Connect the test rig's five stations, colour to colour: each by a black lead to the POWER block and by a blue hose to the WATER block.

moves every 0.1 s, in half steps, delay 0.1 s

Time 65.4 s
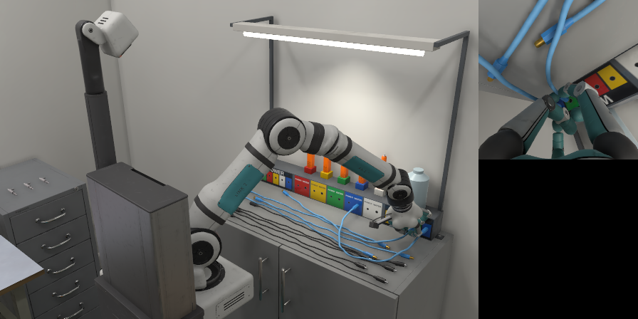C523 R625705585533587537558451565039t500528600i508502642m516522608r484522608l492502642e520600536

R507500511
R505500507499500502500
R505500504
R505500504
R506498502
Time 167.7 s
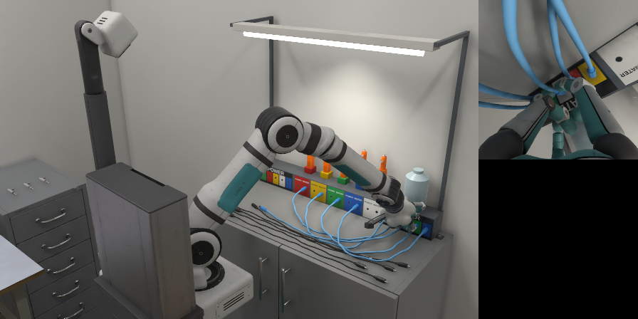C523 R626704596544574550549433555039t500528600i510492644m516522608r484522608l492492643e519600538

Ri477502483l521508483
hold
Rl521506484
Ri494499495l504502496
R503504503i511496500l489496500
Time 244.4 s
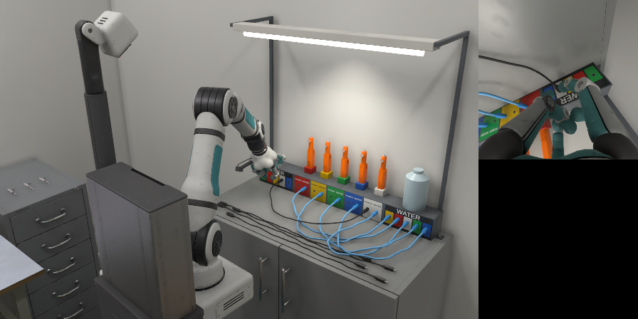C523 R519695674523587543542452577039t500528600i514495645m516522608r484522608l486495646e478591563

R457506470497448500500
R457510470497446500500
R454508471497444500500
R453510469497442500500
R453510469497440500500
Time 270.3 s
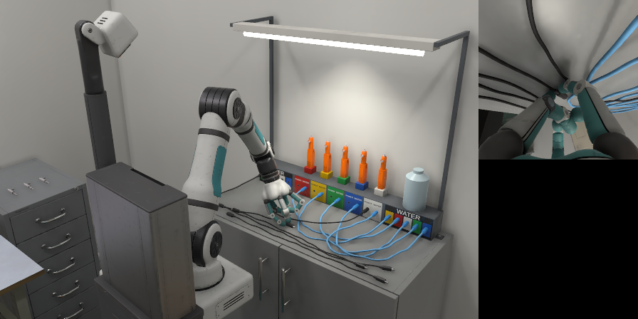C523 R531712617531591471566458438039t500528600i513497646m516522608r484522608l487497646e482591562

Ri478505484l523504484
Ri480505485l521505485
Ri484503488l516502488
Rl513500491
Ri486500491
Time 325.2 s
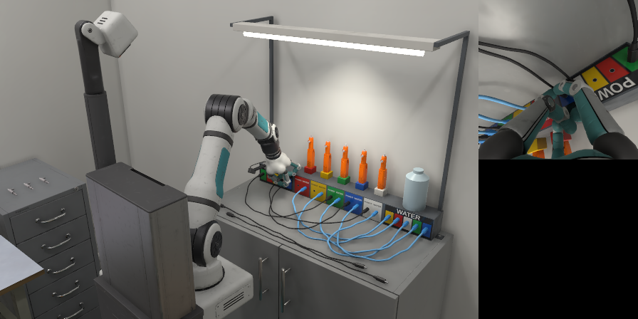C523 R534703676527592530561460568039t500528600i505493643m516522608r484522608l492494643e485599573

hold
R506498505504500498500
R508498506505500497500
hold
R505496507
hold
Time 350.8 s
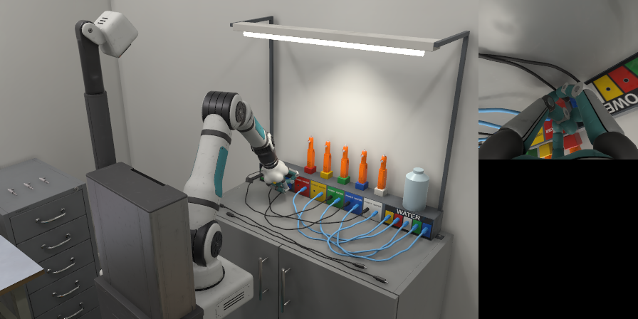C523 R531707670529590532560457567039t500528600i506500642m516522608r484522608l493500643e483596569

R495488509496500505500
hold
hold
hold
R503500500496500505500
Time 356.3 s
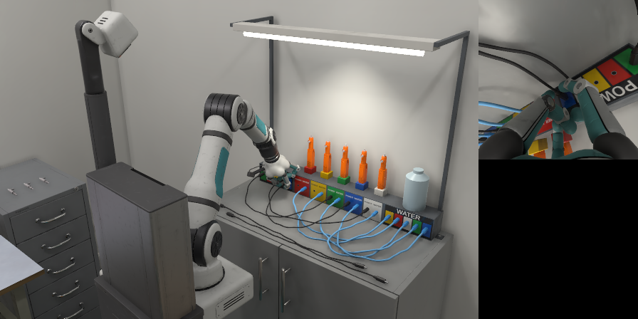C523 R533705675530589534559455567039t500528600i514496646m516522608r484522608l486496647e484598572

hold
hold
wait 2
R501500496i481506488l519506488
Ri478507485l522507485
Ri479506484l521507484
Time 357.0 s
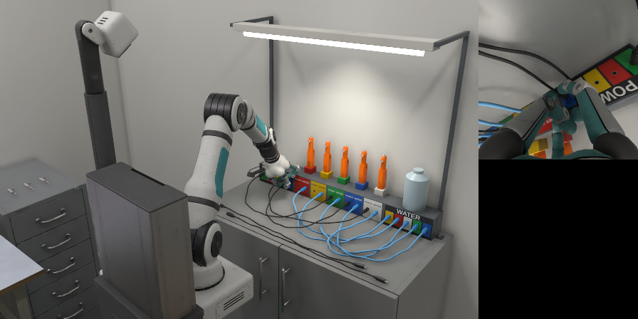C523 R533705675530589533559455567039t500528600i509498644m516522608r484522608l491498644e484598572

Ri478505483l521505483
R502500501i479504484
Ri479503484l521503484
hold
Ri479503485
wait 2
R503502505504500498500
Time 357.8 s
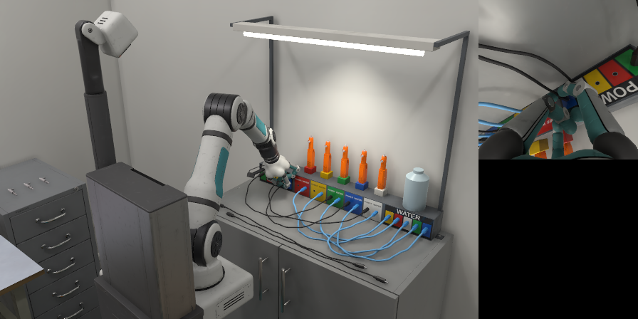C523 R533705675530589533559455567039t500528600i509500643m516522608r484522608l491500643e484598572

R507504508
R508500509504500498500
R510496510505500497500
R511496512507500495500
R513496513507500495500
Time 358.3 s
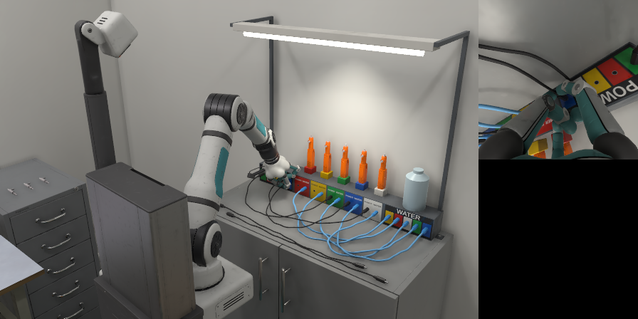C523 R534706676532588536558452565039t500528600i508495643m516522608r484522608l491495644e484598572

R511494514507500495500
R513494516507500495500
R514496514507500495500
R516496515
R513496516504500498500
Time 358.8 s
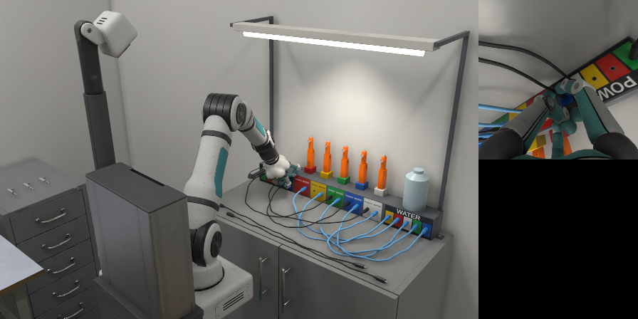C523 R535705677535585539557447564038t500528600i508492643m516521607r484521607l491492644e484598572

hold
hold
R513498513
R513500513503500497500
R509502508
R503504503
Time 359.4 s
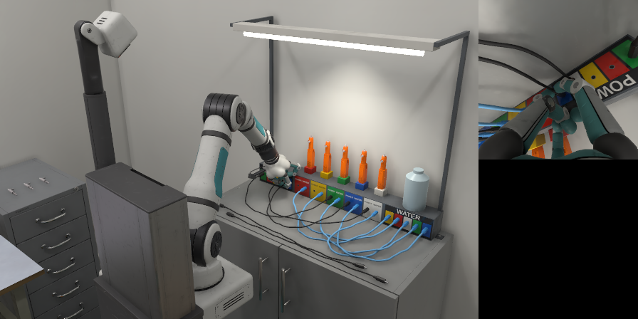C523 R535704678536585540556447563038t500528600i508491644m516521607r484521607l491490644e484598572

R500508497
R498508496l522509484
R500504497i479506485l522506484
Ri479503485l522503485
Rl522502485
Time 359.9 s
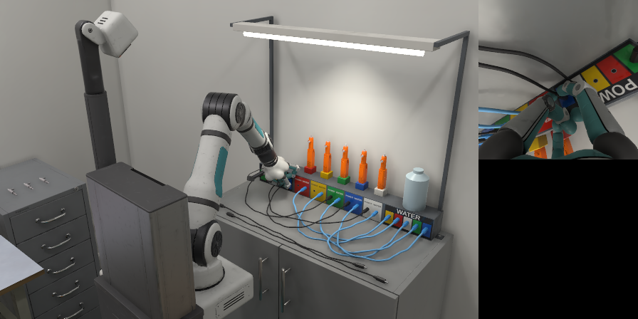C523 R534706676536584540556446563039t500528600i509498643m516522608r484522608l491498643e483597571

hold
Ri497499496l505500495
Ri511497500l489497500
Ri511497500l489497500
Ri511497500l489497500
Ri515496503l496499500
Ri516495506l502501500
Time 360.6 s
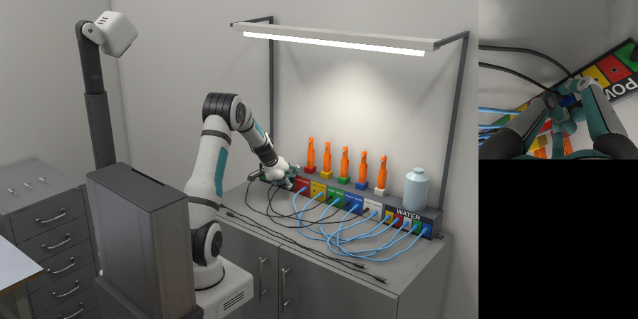C523 R535705677536584540556446563039t500528600i514496640m516522608r484522608l482495643e483597571

Ri513496507l505501500
Ri503498505
Ri495501502
Ri489503500
Ri489504499
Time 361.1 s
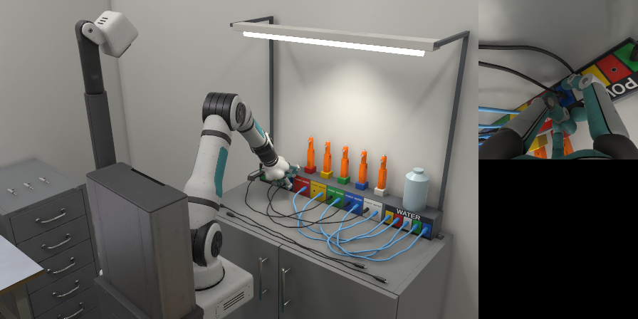C523 R534705677536584540556446563039t500528600i520494645m516522608r484522608l485495642e483597571

Ri488505497
Ri494503497
Ri503500498
Ri512498500
R499494494i512498500
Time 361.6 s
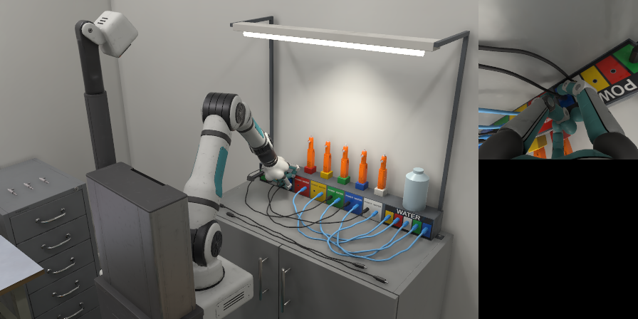C523 R534706677536584540556446563039t500528600i510497644m516522608r484522608l485495642e483598571

R492476488497500503500i512498499
R479460481495494506500i506498501
R461454471492480507500i497500502l501500502
R448460463492466507500i491501501l501500503
R439476461493454505500i490501501l501501503
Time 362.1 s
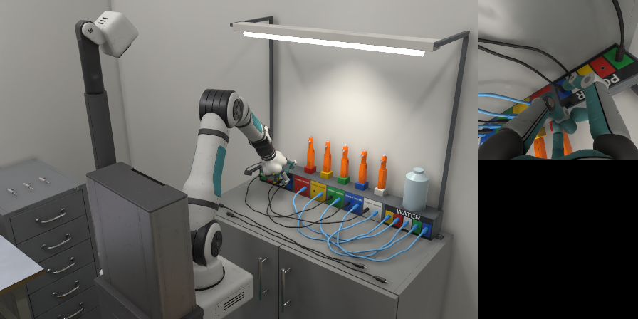C523 R529698673531586540553450568039t500528600i522495644m516522608r484522608l485495643e481593565

R438492463496448502500i495501502l501501502
R438502465496446502500i498500502
R440508469496446502500l501500501
R441510471499446502500
R441510471499446502500
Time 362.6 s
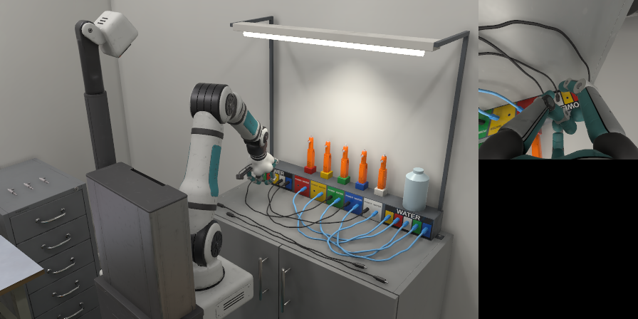C523 R512695664509589545516454587039t500528600i514496646m516522608r484522608l486496646e477586554

R441510471497446500500
R440510472497444500500
R440510469497444500500
R441508471497446500500
R443510472498448499500
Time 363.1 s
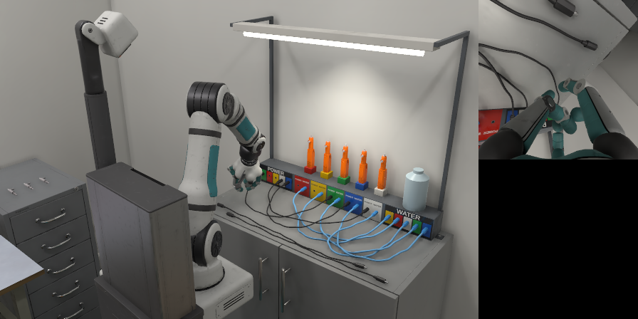C523 R494698656486590541470456585039t500528600i514496646m516522608r484522608l487496647e475585550

R446510474498450499500
R454508478500456500500
R464506481499466502500
R474504487499476502500
R483504492500484500500
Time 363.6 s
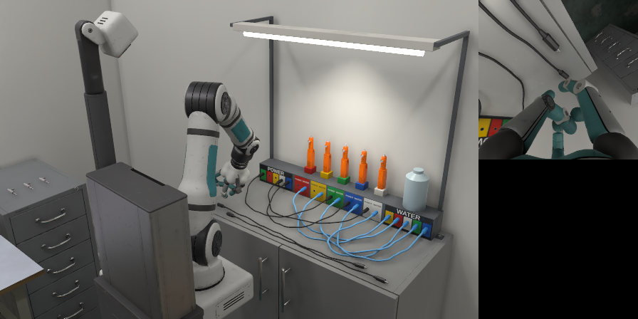C523 R480700649470590531437457565039t500528600i514496646m516522608r484522608l487496647e474585551

hold
hold
hold
R497522500
R493544502
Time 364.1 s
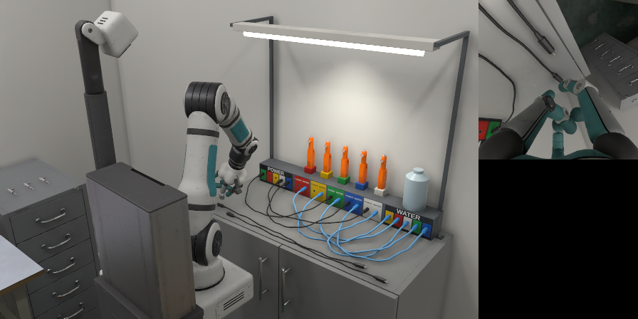C523 R478700648468591528432457560039t500528600i514496646m516522608r484522608l487496647e474585551

R493548502500502500500
R497542500
R498534499
R500524500
R501512498
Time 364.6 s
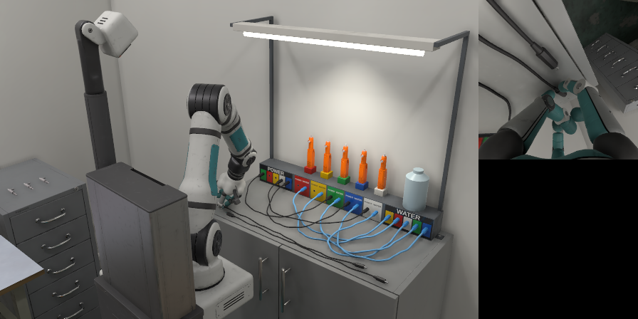C523 R476711649468591529433457561039t500528600i514496646m516522608r484522608l487496647e475588558

R500510497l498498501
Ri501496502l497496502
Ri501494503l495494503
Ri489499497l509500497
Ri477504484l521504485
Ri480504485
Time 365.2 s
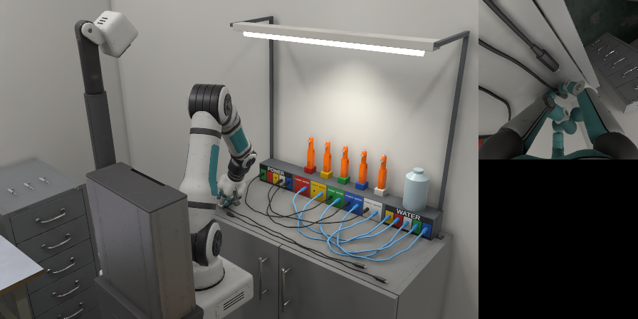C523 R476712649469590529433457561039t500528600i511498646m516522608r484522608l488497646e475588558

Ri485502489l515502489
Ri486500491l514500491
Ri486499491
Rl513499492
hold
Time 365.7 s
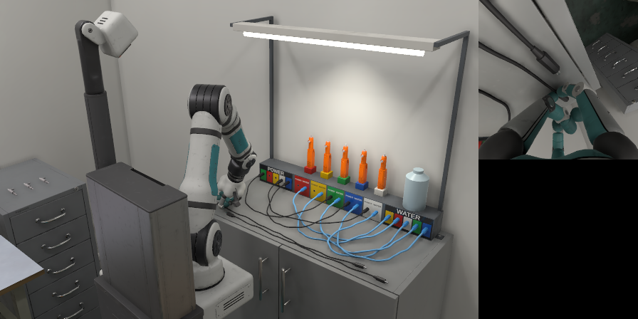C523 R476713649469590529433457561039t500528600i507500643m516522608r484522608l491500643e476588558

hold
hold
R496480502
R488462508
R469464526
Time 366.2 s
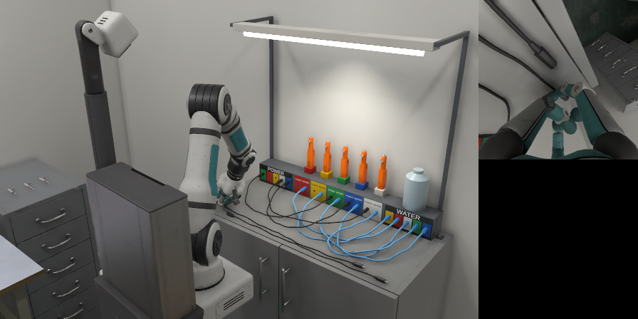C523 R476709650469590529433457561039t500528600i505498642m516522608r484522608l492498643e475588557

R448478545500502500500
R435486555500504500500
R429492559500504500500
R427494562500504500500
R427494562500504500500
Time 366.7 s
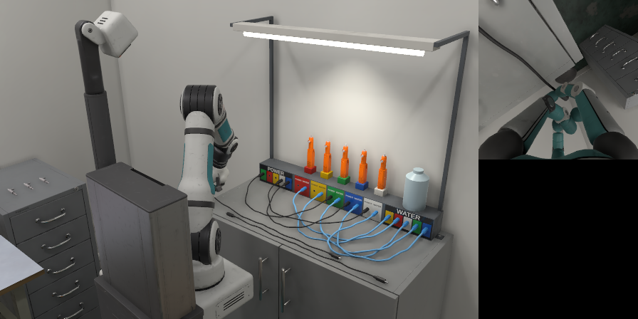C523 R460704664470591529435458563039t500528600i505498642m516522608r484522608l492498643e470589561

R428494560502504501500
R428494560502504501500
R430492562502506501500
R437490559502508501500
R459482554502514501500
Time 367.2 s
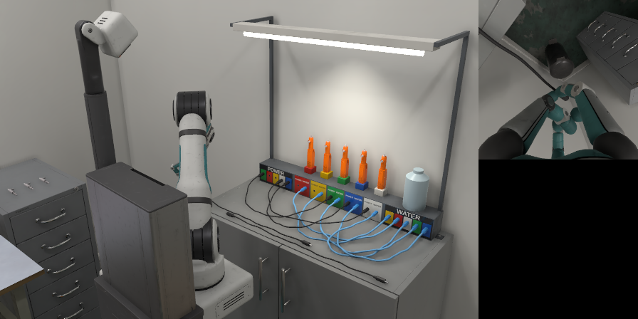C523 R440702682471591530438458566039t500528600i505498642m516522608r484522608l492498643e463596572

R483474550500522500500
R506470541501526498500
R520470529503528500500
R535472520502530501500
R548478513500532500500
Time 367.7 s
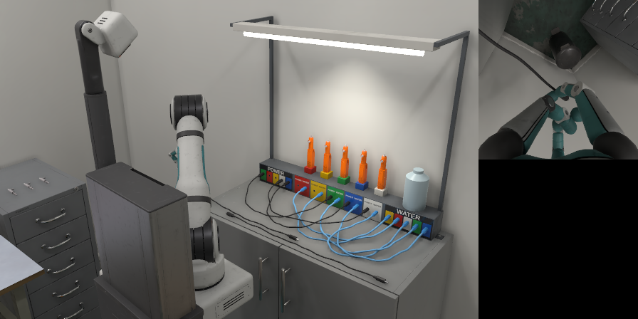C523 R440694694480591537457458580039t500528600i505498642m516522608r484522608l492498643e460600577

R568488501500538500500
R588496489500542500500
R599502480500542500500
R601506476501544498500
R601506476501544498500
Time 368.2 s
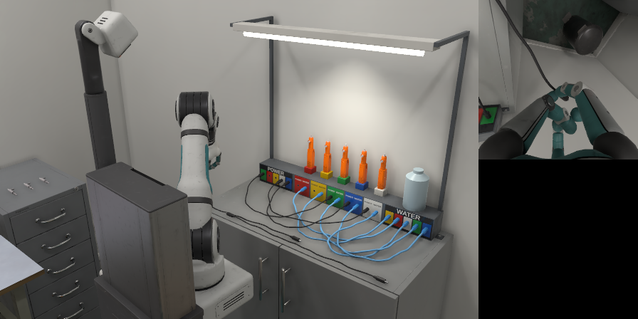C523 R465693692495591542491458590039t500528600i505498642m516522608r484522608l492498643e466596572

R600506478498544499500
R603506478498544499500
R601508476498544499500
R594510473500544500500
R588516471500546500500
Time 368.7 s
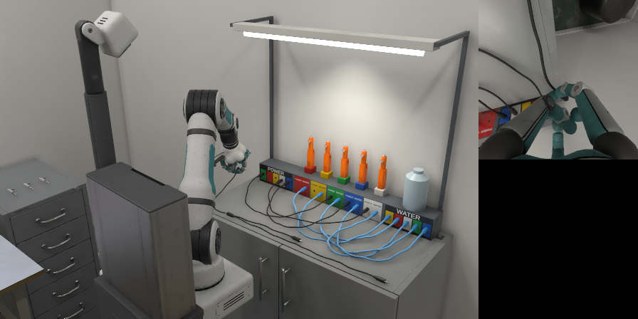C523 R490695686511591540525459587039t500528600i505498642m516522608r484522608l492498643e471595570

R580522467498546499500
R575526468498544499500
R569528484501536498500
R563530502501528498500
R550526512500516500500
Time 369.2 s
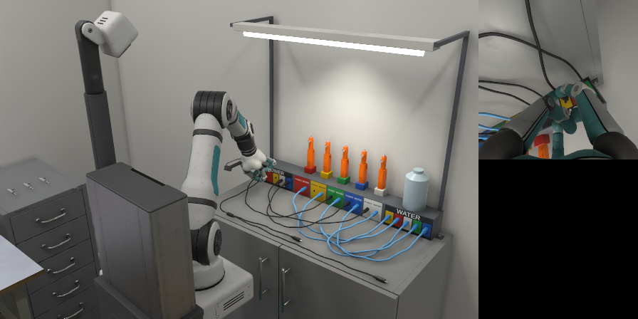C523 R512701680525591533557459571039t500528600i505498642m516522608r484522608l492498643e476596571

R534520512500508500500
R517510508
hold
R500502497
hold
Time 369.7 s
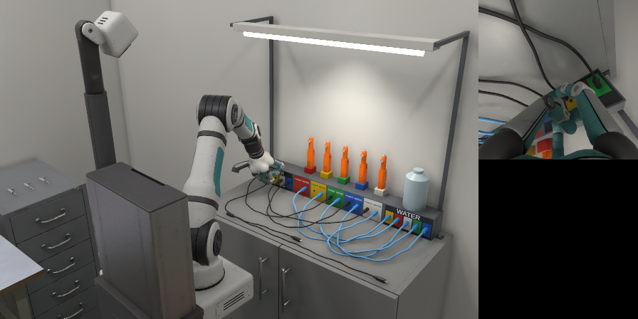C523 R518705682527591531561459568039t500528600i505498642m516522608r484522608l492498643e479600576

hold
R501498498
R503498503495500503500
R505496507491500508500
R507496508491500508500
R507496508492500507500
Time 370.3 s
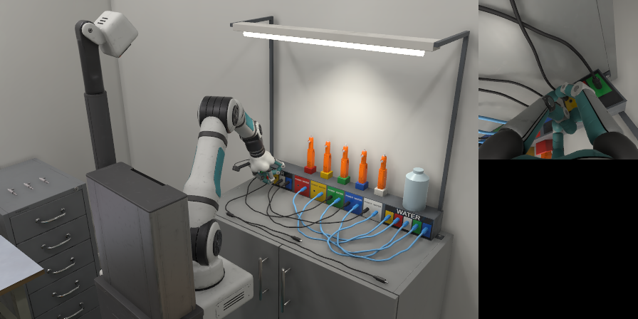C523 R519704683525593527562463569039t500528600i505498642m516522608r484522608l492498643e480602577

R503498505
R505500504
R505500504
R505500504
R506498502504500498500
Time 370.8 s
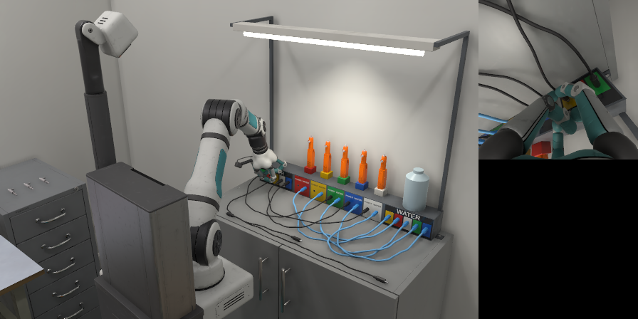C523 R520704685522595524563467571039t500528600i505498642m516522608r484522608l492498643e481605580

R506498502505500497500
R503498503
hold
hold
hold
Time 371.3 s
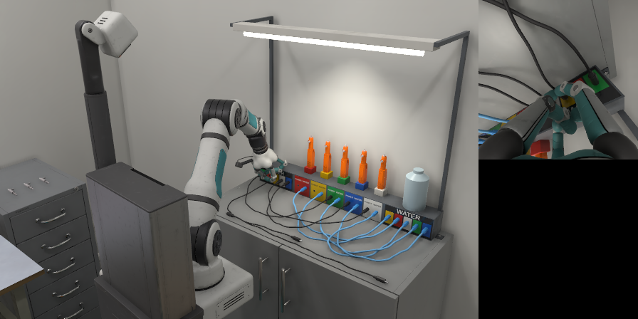C523 R521704686523594526563465570039t500528600i505496643m516522608r484522608l493496643e481605580

hold
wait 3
R503500500501500498500
R504500501505500497500
R505498504508500493500
R506496505508500493500
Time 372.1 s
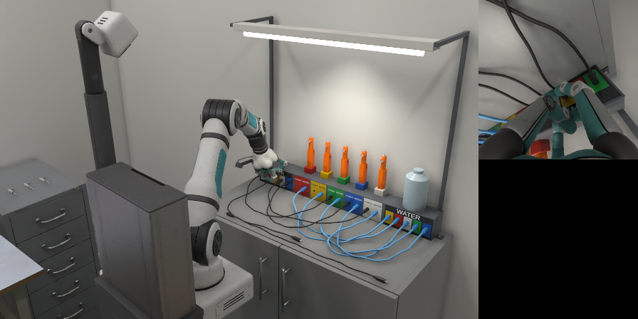C523 R521704686524593527562464569039t500528600i505496643m516522608r484522608l493496643e481604579

R506498505507500495500
hold
R503498505
hold
hold
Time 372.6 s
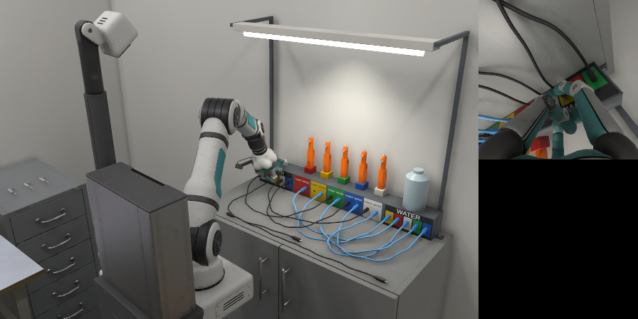C523 R522703687527591530561459568039t500528600i505494643m516522608r484522608l492493643e481603579

hold
R503502500
R500502497
R498502496
R498502496501498498500
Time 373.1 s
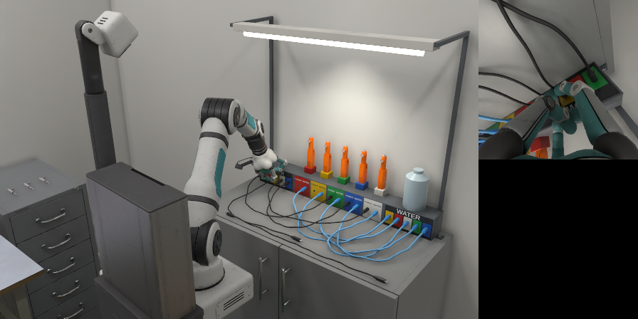C523 R522703687528591531561459568039t500528600i506495643m516522608r484522608l492496643e481603579

hold
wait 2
Ri500500499l500500499
Ri511496501l489496500
hold
R500502497i512496501l488496501
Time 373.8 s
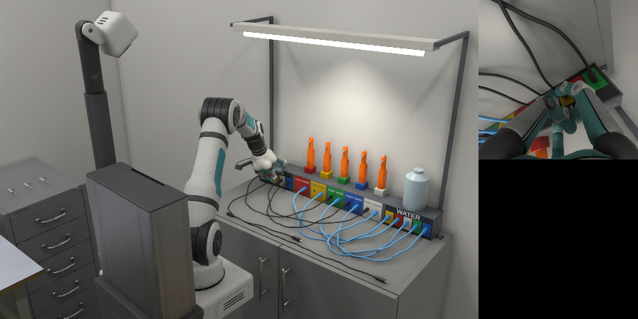C523 R521703686528591531560458568039t500528600i509495642m516522608r484522608l489495642e480603578

Ri504500503l497500503
Ri499502503l503502503
Rl506503502
Ri497502501l504502501
Rl502501501
